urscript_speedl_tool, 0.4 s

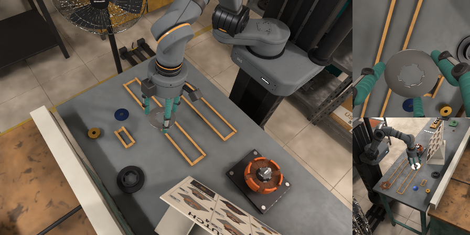R -24 627 386, -9 99 -9, 18 -7 -98, 86. Base. Camera 752, 3 85 52, 100 -3 0

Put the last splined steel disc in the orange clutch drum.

speedl(in_tool([0.087, 0.090, -0.049, -0.50, -0.47, 0.02]), a=5)
rq_move(104)
set_base([0.000, 0.000, 0.000])
